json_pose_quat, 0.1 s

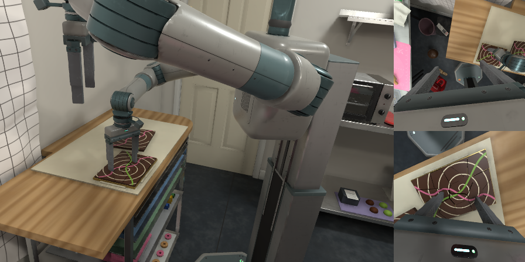R 518 -172 36, 0 0 -100, 77 63 0, 98. L 586 105 413, 0 0 -100, 0 -100 0, 128. Base. Camera 421 842 634, -17 -90 -40, -99 14 10
{"right": {"position": [0.518, -0.172, 0.036], "rotation": [0.001, -0.428, -0.904, 0.000], "gripper": 0.098}, "left": {"position": [0.586, 0.105, 0.413], "rotation": [0.001, -1.000, -0.001, 0.001], "gripper": 0.128}, "base": [0.000, 0.000, 0.000]}

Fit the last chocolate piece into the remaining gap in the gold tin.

{"right": {"position": [0.518, -0.172, 0.037], "rotation": [0.000, -0.428, -0.904, 0.000], "gripper": 0.099}, "left": {"position": [0.585, 0.105, 0.413]}}
